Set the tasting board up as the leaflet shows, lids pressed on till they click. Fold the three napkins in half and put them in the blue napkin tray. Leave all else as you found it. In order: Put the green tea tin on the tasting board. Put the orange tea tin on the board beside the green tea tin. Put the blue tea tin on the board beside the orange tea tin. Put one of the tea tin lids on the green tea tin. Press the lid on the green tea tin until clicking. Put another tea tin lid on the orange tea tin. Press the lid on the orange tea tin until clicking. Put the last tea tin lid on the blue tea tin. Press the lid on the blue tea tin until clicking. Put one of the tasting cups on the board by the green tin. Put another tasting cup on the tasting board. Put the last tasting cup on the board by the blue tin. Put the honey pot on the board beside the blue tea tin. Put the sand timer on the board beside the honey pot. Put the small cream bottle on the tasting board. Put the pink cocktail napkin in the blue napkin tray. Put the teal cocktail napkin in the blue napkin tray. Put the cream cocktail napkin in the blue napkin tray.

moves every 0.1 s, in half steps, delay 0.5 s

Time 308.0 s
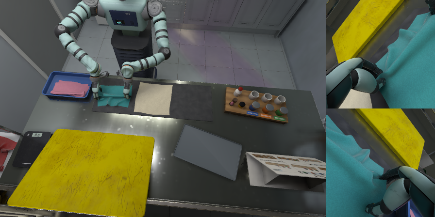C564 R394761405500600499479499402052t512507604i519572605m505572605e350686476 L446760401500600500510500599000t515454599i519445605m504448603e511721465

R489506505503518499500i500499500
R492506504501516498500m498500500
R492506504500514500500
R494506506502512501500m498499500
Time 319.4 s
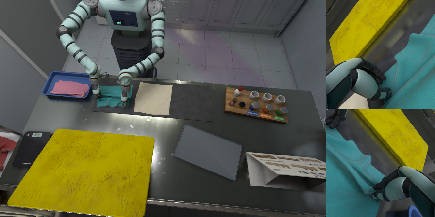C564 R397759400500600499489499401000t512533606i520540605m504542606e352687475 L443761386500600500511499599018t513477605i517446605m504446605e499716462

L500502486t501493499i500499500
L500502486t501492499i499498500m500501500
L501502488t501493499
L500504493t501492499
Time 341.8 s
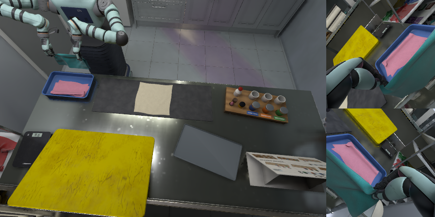C564 R318722463500600501489501401000t512533606i520540605m504542606e251654502 L366724458500600499511501599000t508451600i517465603m504439604e441694471

R501512503 L501512503
R499518502 L499516502
R499522502 L499522502
R499524502 L499524502
R498524499 L499522497
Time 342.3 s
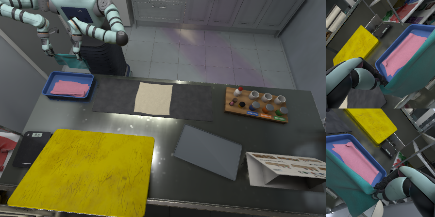C564 R318723463500600501489501401000t512533606i520540605m504542606e251655502 L366724459500600499511501599000t508451600i517465603m504439604e441695471

R499520494 L500518493
R499518490 L499516487
R498514484 L497512483500500500500e497534505
R497510479 L497510479
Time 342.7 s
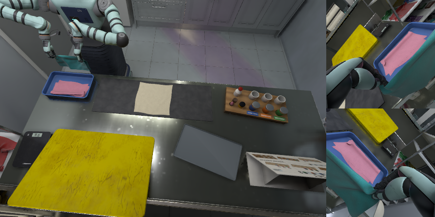C564 R318728463500600501489501401000t512533606i520540605m504542606e252658500 L366729458500600500511500599000t508451600i517465603m504439604e441700472

R497508476 L497508476
R495508475 L497508476
R495508475 L498508474
R498508474497498501500 L498506474
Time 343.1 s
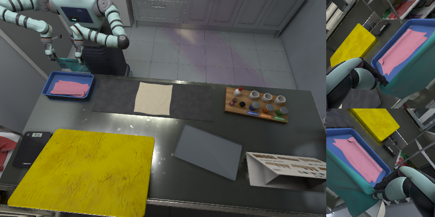C564 R317733461500600501489501401000t512533606i520540605m504542606e252661498 L366733456500600500511500599000t508451600i517465603m504439604e441706473

R498508474 L499506476
R498506474 L498508477
R498506474 L497508476
R497508476 L498508474
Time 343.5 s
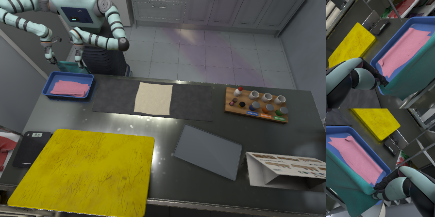C564 R317736455500600501489501401000t512533606i520540605m504542606e252663497 L365736450500600500511500599000t508451600i517465603m504439604e440710474

R495508475 L498508474
R496508473 L497508476
R498508474 L498508477500500500500
R497510476 L498508477
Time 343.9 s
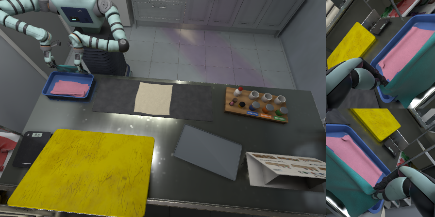C564 R316738449500600500490500401000t512533606i520540605m504542606e253665495 L364738444500600500511500599000t508451600i517465603m504439604e439713474

R497510476 L497508476
R497508476 L498508474
R497508476 L498510474
R497510476 L498510477
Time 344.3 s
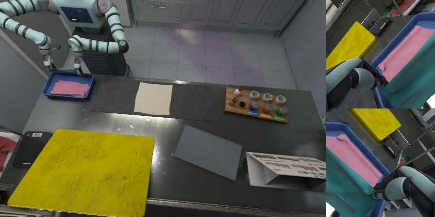C564 R315740442500600500490500401000t512533606i520540605m504542606e254668494 L364741438500600500511500599000t508451600i517465603m504439604e438715474

R498510474 L498510477
R498510474 L498510477
R497510476 L497510476
R496512478 L497510476
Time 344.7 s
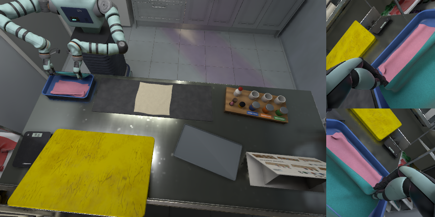C564 R315743437500600500490500401000t512533606i520540605m504542606e256670492 L363744432500600500511500599000t508451600i517465603m504439604e436716474

R498512477 L498510477
R498510477 L498510477
R497512476 L498512477
R497514476 L497512479
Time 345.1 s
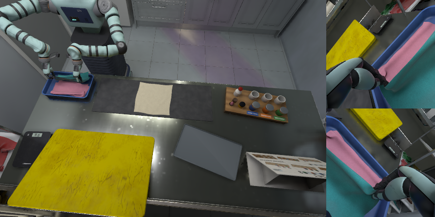C564 R314746430500600500490500401000t512533606i520540605m504542606e257673490 L362747426500600500511500599000t508451600i517465603m504439604e434717474

R497512479 L497512479
R497512479 L498512477
R497514479 L499514480
R497512483 L498512484
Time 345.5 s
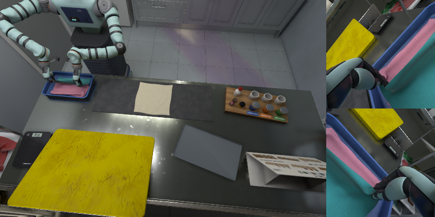C564 R313749425500600500490500401000t512533606i520540605m504542606e260676488 L362750420500600500511500599000t508451600i517465603m504439604e432718474

R499508487 L499508487
R498506492 L500504493
R498504496 L501502496
hold
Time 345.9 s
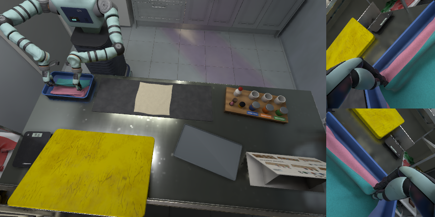C564 R313753419500600500490500401000t512533606i520540605m504542606e262680486 L361753415500600500511500599000t508451600i517465603m504439604e429719473

hold
hold
R501500503 L502502501
R500504500500502500500 L500504500
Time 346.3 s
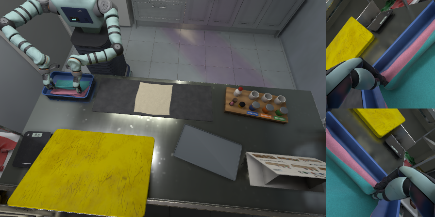C564 R312755416500600500490500401000t512533606i520540605m504542606e263682486 L361756412500600500511500599000t508451600i517465603m504439604e428719473

R500504500 L499504502
R501502503 L501502503
hold
hold
hold
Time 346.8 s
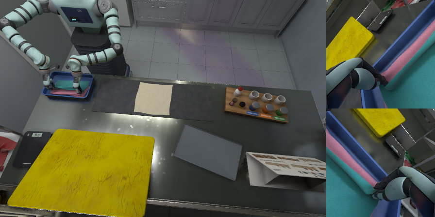C564 R312756416500600500489500401000t512533606i520540605m504542606e263682485 L361757412500600500511500599000t508451600i517465603m504439604e428720473

Rt502520493i496491496m500495497 Lt506493497i499507496
Rt501508497i498499499m500503499 Lt505506502i500496501m500502501
Rt501494499i500512501m500512500 Lt504521504i502483503m500503501
Rt502489499i500516501m500514500 Lt504525504i501479503m500503501
